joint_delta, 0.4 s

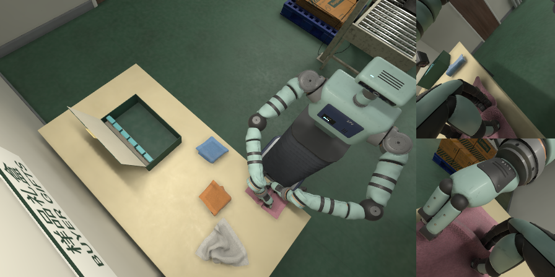R joints 70 26 -63 60 116 -67 -37, 553 -6 17, 0 0 -100, 1 100 0, 24, tips 13 22 104, 18 58 105, 4 59 105. L joints 71 36 -75 85 109 -54 -23, 472 -8 17, -1 0 -100, 1 100 0, 25, tips 12 -21 104, 18 -58 105, 4 -59 105. Torso joints 237. Base. Camera 964 -148 1257, -35 -23 -91, -68 73 7

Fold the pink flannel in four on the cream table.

R499498500494501499496498t500504499i500499500m500499500 L499499500497502499497499t500497501i500502500m500500500
